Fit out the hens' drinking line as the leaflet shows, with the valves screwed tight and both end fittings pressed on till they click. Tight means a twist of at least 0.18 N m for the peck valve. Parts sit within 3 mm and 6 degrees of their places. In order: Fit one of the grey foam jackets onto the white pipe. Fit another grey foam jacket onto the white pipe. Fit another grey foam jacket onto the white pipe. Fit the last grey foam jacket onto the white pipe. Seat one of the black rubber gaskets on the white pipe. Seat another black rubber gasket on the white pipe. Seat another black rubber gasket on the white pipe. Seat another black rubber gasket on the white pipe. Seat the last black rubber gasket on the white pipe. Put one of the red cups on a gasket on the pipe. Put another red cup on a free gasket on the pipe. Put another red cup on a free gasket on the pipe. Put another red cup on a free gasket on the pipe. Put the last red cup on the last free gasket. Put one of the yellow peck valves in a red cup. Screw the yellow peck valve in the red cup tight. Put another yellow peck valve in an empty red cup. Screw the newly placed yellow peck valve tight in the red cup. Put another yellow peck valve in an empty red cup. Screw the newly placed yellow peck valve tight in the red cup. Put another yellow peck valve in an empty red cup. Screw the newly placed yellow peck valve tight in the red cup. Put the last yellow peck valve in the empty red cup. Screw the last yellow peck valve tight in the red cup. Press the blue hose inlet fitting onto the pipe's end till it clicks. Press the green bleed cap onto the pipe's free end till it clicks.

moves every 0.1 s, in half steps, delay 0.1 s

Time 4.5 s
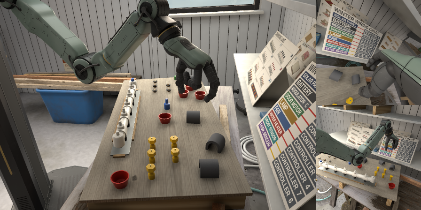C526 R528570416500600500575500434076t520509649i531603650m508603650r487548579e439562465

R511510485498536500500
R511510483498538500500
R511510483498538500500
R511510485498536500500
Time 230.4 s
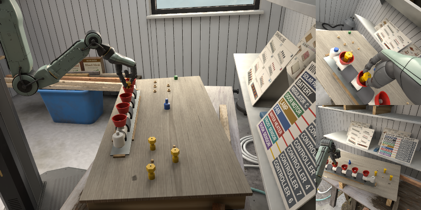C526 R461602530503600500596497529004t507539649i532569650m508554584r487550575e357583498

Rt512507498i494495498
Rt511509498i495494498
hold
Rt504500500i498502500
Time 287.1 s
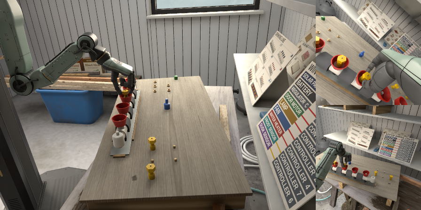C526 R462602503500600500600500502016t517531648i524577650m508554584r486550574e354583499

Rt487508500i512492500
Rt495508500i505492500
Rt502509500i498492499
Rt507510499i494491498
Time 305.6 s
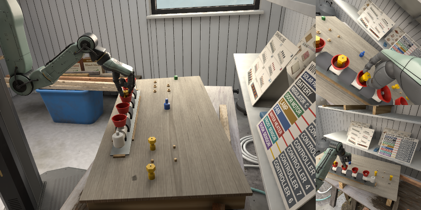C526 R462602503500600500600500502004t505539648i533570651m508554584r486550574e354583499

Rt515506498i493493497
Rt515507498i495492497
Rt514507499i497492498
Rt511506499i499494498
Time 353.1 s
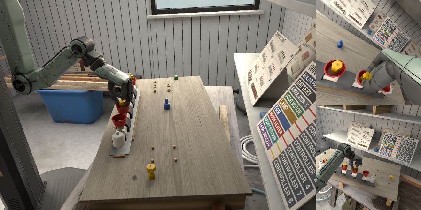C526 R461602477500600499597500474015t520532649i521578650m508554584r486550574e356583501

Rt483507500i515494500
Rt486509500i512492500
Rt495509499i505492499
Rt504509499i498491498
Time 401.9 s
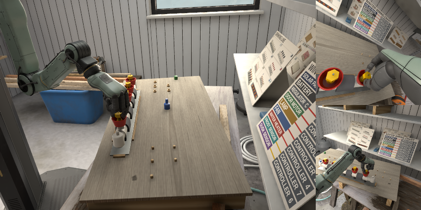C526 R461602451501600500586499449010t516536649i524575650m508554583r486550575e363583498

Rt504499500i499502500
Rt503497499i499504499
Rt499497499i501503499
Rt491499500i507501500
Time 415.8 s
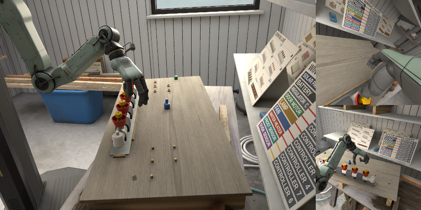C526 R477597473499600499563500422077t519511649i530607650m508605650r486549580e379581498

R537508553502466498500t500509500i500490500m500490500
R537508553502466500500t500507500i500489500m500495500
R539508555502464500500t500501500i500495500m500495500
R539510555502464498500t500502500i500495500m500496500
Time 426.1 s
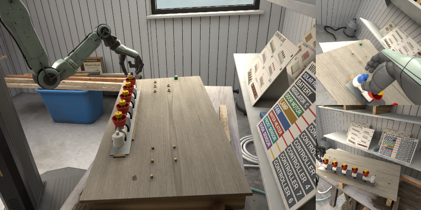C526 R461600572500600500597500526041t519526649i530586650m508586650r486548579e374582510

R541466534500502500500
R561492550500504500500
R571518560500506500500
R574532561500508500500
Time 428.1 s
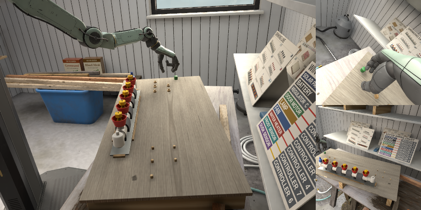C526 R513616614500600500599500512041t519526649i530586650m509586650r486548579e419548550

hold
hold
R500500500
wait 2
B503500500
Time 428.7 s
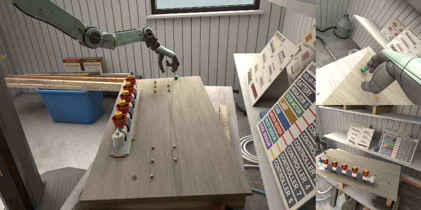C526 R513616615500600500599500512041t519526649i530586650m509586650r486548579e419548550

B513500500
B526500500
B531500500
R506508501 B526500500
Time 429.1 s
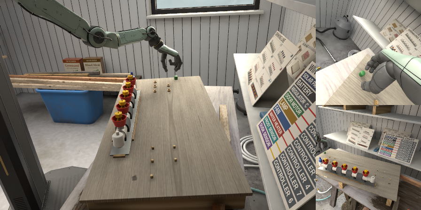C526 R520616617500600500599500513041t519526649i530586650m509586650r486548579e425549551

B513500499
hold
hold
hold
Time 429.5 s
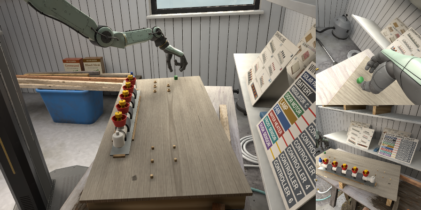C526 R525616617500600500599500512041t519526649i530586650m509586650r486548579e432548553

hold
hold
hold
hold
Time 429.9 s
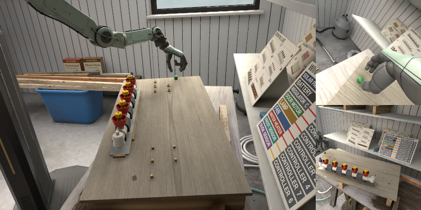C526 R525617618500600500599500512041t519526649i530586650m509586650r486548579e431549553

R498518498
R500538500
R500528500
hold
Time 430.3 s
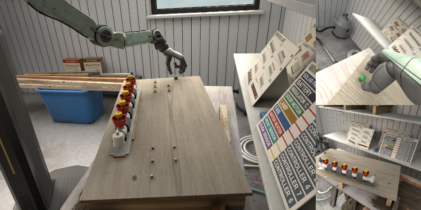C526 R525621617500600499599501513041t519526649i530586650m509586650r486548579e432548553

hold
R500498500
hold
R502504500t500502500i500498500m500499500
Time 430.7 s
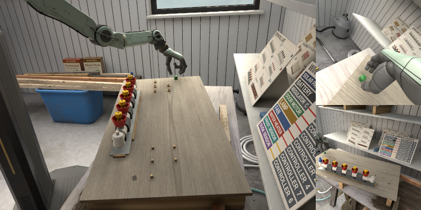C526 R525621617500600500599500513041t519526649i530586650m509586650r486548579e432548553

R502518500t500505500i500495500m500495500
R500532502t500505500i500495500
R500534502t500505500i500495500m500495500
R500526500t500504500i500495500m500495500
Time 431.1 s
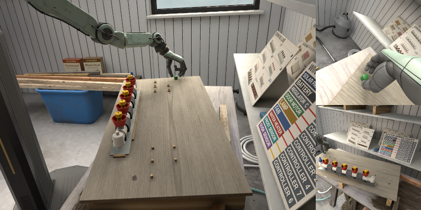C526 R525626618500600500599500513031t520531649i530581650m508582650r486548579e433545555

R500512500t500504500i500495500m500495500
Rt500504500i500494500m500495500
R500500500t500504500i500494500m500495500
Rt500504500i500494500m500495500
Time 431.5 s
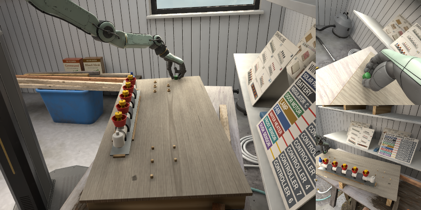C526 R525629618500600500599500513020t520536649i530574650m508575650r486548579e434543556

Rt500499500i500499500m500495500
Rt500499500m500495500
Rt500505499i500496499m500499500
Rt501511497i500494498m499499498r500501497
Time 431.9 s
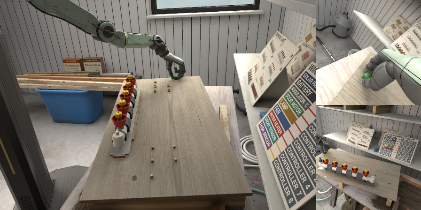C526 R525629618500600500599500513017t520535649i531572650m509570650r486548579e435543556

Rm499500499r500500496
Rm500498499
Rt501509498i498494499m500496499r500500497
Rr500500497
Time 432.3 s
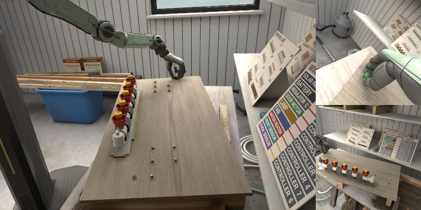C526 R525629618500600500599500513015t519538648i532571650m508572650r486548575e435543556

R500498498r500500497
R498488490i499494498r500501497
R494474481r500501497
R489470470t501510497r500501497
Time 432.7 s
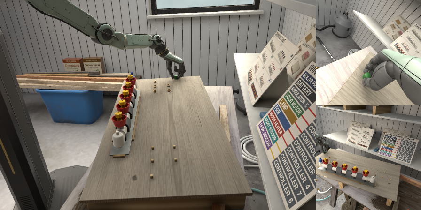C526 R525627616500600500599500513015t519537649i531571651m508571650r486549571e433546554

R484478457t501512497i499493497m500496498r500501497
R482484449t502513497
R483484444r500502499
R478482433
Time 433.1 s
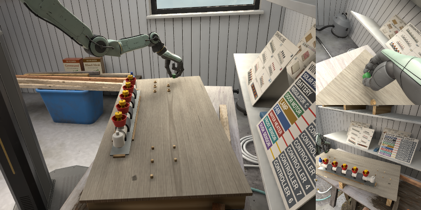C526 R521622606500600500599500512014t519538649i531571650m508571649r486550568e426558545

R472482422500502500500i498492498
R469482411
R467482403498502502500
R466482399498502502500
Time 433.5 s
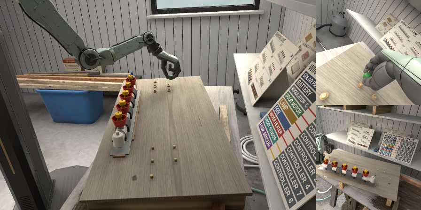C526 R515618588501600500599499511014t520538649i531571651m508571649r486552568e416569533

R466480399
R466480399498502502500
R466480397498504502500
R465482399
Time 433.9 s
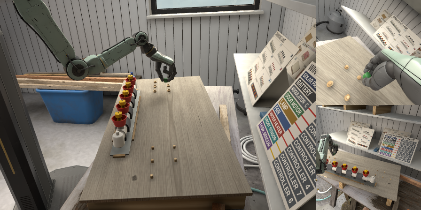C526 R507613566500600501600500510014t520538649i531571651m508571649r486552568e405576520

R466482399498502500500
R466480397498502500500
R466480397
R466480397498504500500
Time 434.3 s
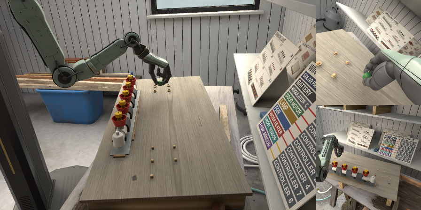C526 R499609544501600500600499508014t520538649i531571651m508571649r486552568e394581510

R466480397
R466480399
R466482399498502502500
R466482397498504502500
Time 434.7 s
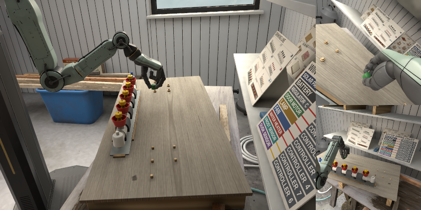C526 R491604521501600500600499507014t520538649i531571651m508571649r486552568e384582504

R466480397
R468480397498504500500
R466480397
R466480397
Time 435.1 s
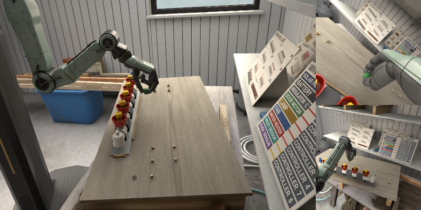C526 R484600499501600500600499504014t520538649i531571651m508571649r486552568e378583502

R466480397498502502500
R468482397498504502500
R468480397498504500500
R466480397
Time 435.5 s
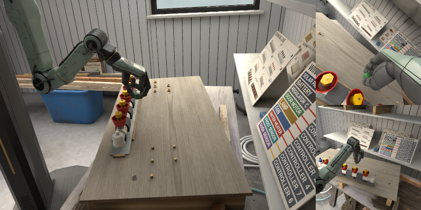C526 R476595476500600501600500503014t520538649i531571651m508571649r486552568e378583501

R466480395498502502500
R468482395498504502500
R468486395
R466504399
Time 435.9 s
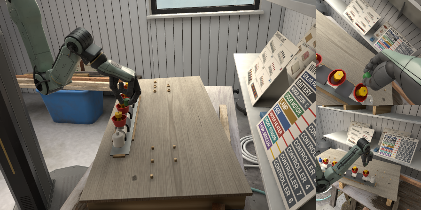C526 R468591454501600500600499501014t520538649i531571651m508571649r486552568e382582495

R468528405
R477548425498502500500
R488560458
R494548485
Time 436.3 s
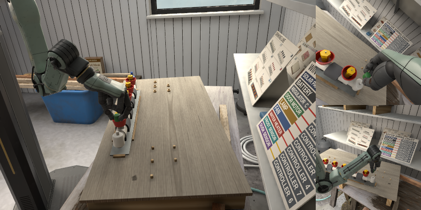C526 R462598436500600501600500500014t520538649i531571651m508571649r486552568e384582489

R497522497
hold
hold
R502500500
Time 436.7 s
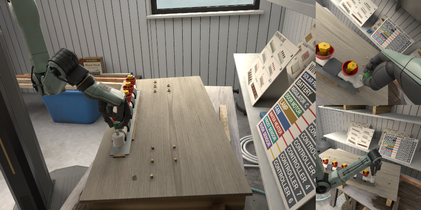C526 R461603435500600500600500500014t520538649i531571651m508571649r486552568e383582491

hold
hold
R502498500
hold
Ri499491497
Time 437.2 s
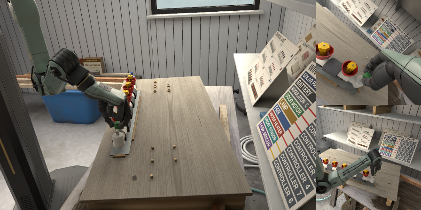C526 R462603435500600500600500500014t520538649i531571651m508571649r486552568e383582491

hold
hold
R494504501502500500500
R490510500504500499500
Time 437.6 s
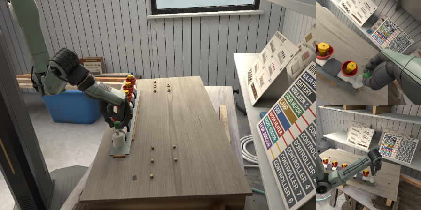C526 R462603435500600500600500500014t520538649i531571650m508571649r486552568e383582491

R492518500506500499500
R498526498
R500528500
R500524502
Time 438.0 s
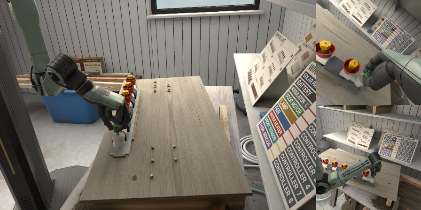C526 R460607435501600503600499500014t520538649i531571650m508571649r486552568e382582492

R500514502
hold
hold
R500500500t502516496i497489496m500494498
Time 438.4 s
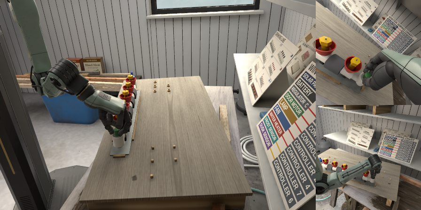C526 R460610435501600503600499500014t520538649i531571650m508571649r486552568e381582493

Rt503526490i496484493m499489495r500499501
Rt504534486i496480491m499486493
R500502500r500500499
R500504500t504534486i497479491m499486493
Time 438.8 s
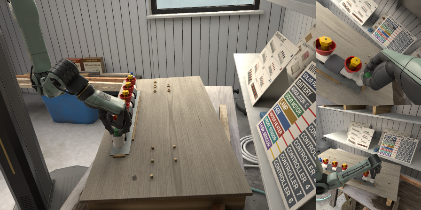C526 R460610435501600503600499500012t519539648i530570650m508570649r486551569e381582493

R500506500i496479492
R500510500
R500512500
R500516500
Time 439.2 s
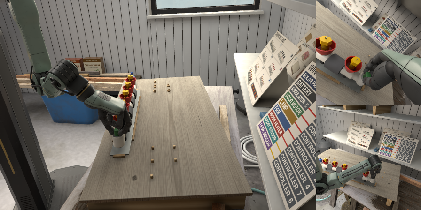C526 R460611435501600503600499500011t520540648i531570650m507570649r486552567e381582493

R500518500
R500522500
R500524500i497482493m500486494
R500528500
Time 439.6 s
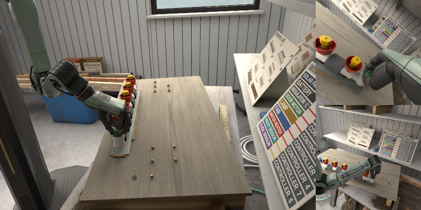C526 R460611435502600502600498500011t520540648i530570650m507570648r486552567e381582493

R500530500
hold
hold
R500520502
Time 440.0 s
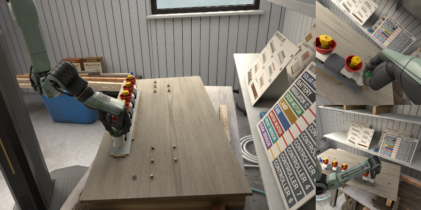C526 R460611435502600502600498500011t520540648i531569650m508570648r486552567e381582493

R500512502
R500506502
R500500502
R500498500
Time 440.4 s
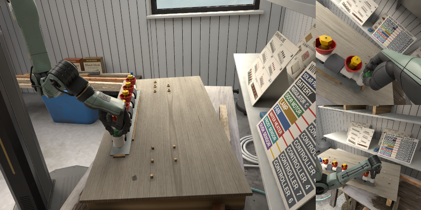C526 R460611435501600502600499500011t520540648i531570650m508570649r486552567e381582493

R500496500
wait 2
R500498502t501518495i498491497m500492497
R500500502t500501500i500499500m500499500
Rt500499500i500501500m500501500
Rm500501500
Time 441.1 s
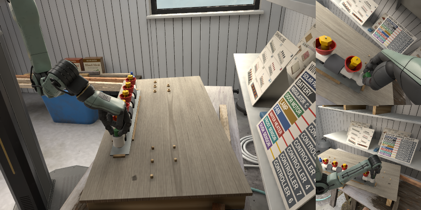C526 R460611435501600503600499500013t520538649i531570650m508570649r486552567e381582493

Rt500500499i500501499m500501499
Ri500501500m500501500
Rt500497500i500505500m500505500r500500501
R500500500t500493500i500511500m500510500r500498506
Rt500492500i499510499m500512500r500497508
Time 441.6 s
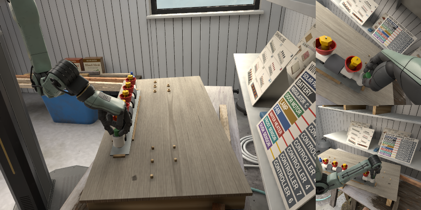C526 R460611435501600503600499500018t520536648i531573650m508573649r486552567e381582493

Rt500495500i499506500m501506501r500497508
Rt500499500r500499506
Rr500500504
Ri500499500
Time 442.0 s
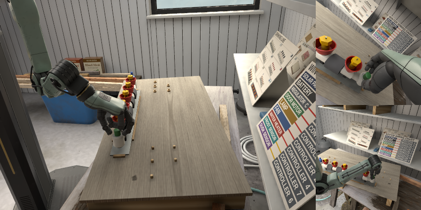C526 R460611435501600503600499500035t520529648i531583650m508583650r486548577e381582493

hold
hold
R498478500t500496500i500504500m500504500
R498456500t500493500i500508500m500507500
R496436509501500494500t500490500i500510500m500510500
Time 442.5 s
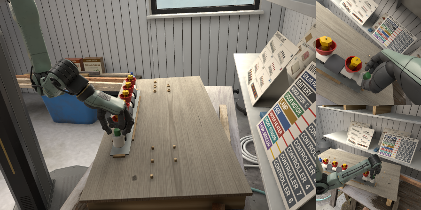C526 R460609435501600503600499500036t520529648i531583650m509584650r486548579e381582493

R491426523501500485500t500491500i500509500m500509500
R485418534499500476500
R482414545497502470500
R483412549497502468500
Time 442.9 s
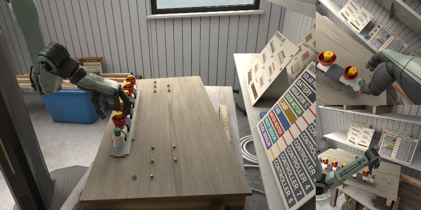C526 R459593439512599502599488500058t520518648i531595650m509595650r486548579e379582494

R482416547499500469500
R487430540499500480500
R493448530500500490500
R496472517
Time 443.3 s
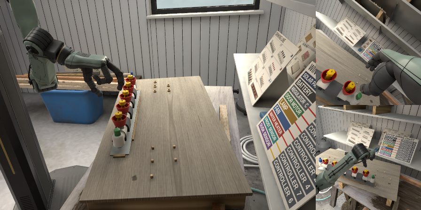C526 R456574449533595499595467500060t520517648i531595650m509596650r486548579e374583503

R499492504
hold
hold
hold
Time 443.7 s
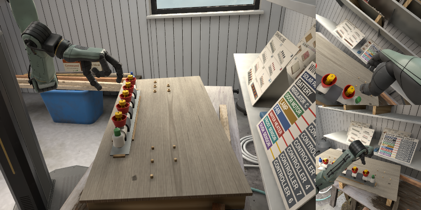C526 R456571451534594499594466500060t520517648i531595650m509596650r486548579e374583502

hold
hold
hold
hold
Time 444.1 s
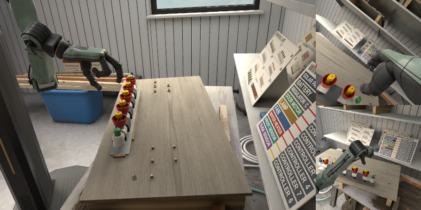C526 R456571451534594499594466500060t520517648i531595650m509596650r486548579e374583502

hold
hold
hold
hold
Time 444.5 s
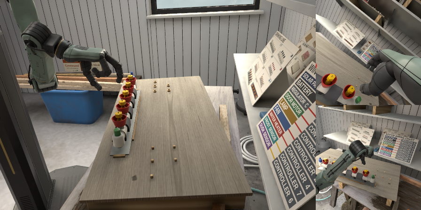C526 R456571451534594499594466500060t520517648i531595650m509596650r486548579e374583502

done
